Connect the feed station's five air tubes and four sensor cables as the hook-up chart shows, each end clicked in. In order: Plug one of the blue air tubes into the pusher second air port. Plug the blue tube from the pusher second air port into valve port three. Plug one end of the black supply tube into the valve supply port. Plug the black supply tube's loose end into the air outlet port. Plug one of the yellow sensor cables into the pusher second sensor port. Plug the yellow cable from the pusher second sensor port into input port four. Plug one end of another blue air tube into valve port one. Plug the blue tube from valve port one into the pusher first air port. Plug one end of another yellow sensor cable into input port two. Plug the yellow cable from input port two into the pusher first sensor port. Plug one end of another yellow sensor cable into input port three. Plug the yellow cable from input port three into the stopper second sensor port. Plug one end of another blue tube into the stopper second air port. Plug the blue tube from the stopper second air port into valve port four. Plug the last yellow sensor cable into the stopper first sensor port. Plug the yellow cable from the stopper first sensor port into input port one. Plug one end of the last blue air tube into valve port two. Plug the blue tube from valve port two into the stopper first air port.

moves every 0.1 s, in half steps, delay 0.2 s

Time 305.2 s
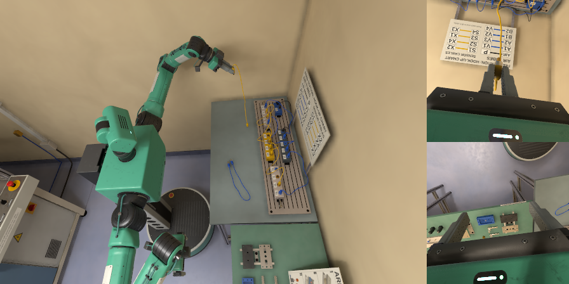C556 R443736270500600500500500600110e390718204 L502683473575566495506500600013e406702525

hold
hold
hold
hold
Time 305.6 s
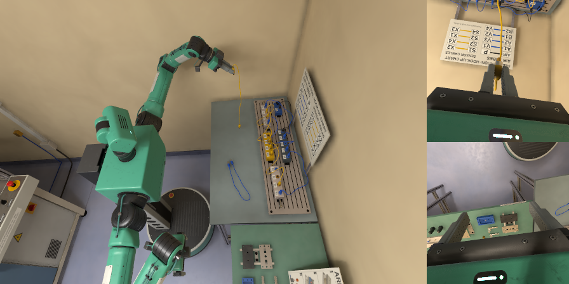C556 R443736270500600500500500600110e390718204 L502683473575566495506500600013e406702525

hold
hold
hold
hold
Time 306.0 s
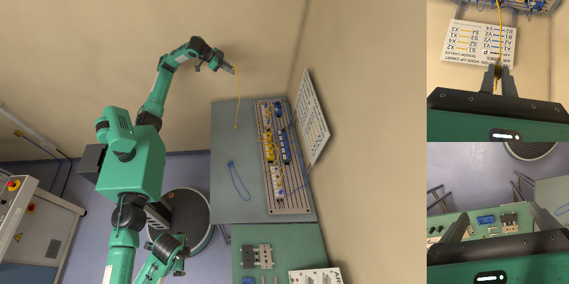C556 R443736270500600500500500600110e390718204 L502683473575566495506500600013e406702525

hold
hold
hold
hold
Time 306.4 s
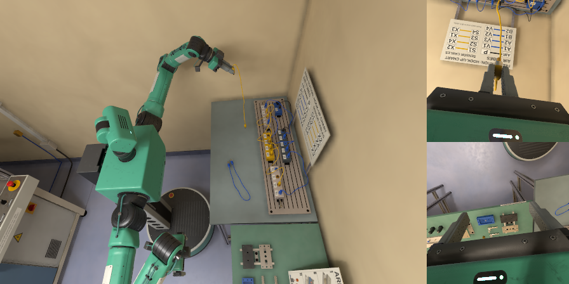C556 R443736270500600500500500600110e390718204 L502683473575566495506500600013e406702525

hold
hold
hold
hold
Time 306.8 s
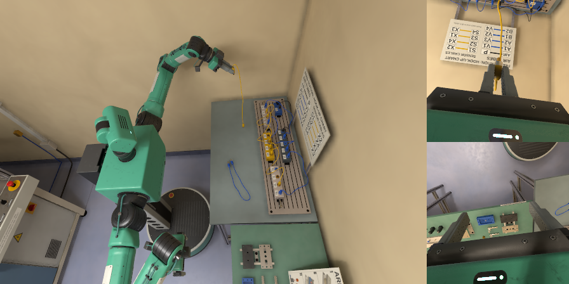C556 R443736270500600500500500600110e390718204 L502683473575566495506500600013e406702525

hold
hold
hold
hold
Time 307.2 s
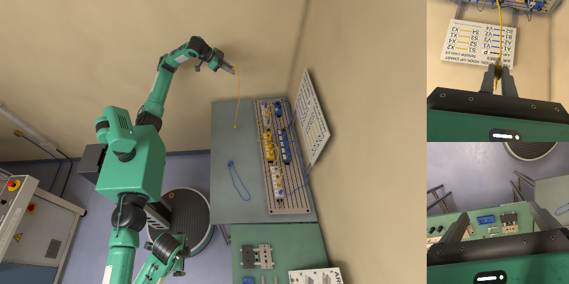C556 R443736270500600500500500600110e390718204 L502683473575566495506500600013e406702525

hold
hold
hold
hold
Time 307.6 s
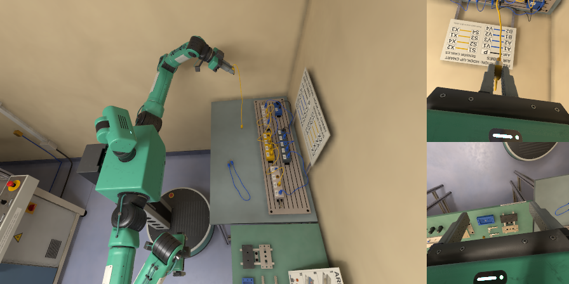C556 R443736270500600500500500600110e390718204 L502683473575566495506500600013e406702525

hold
hold
hold
hold
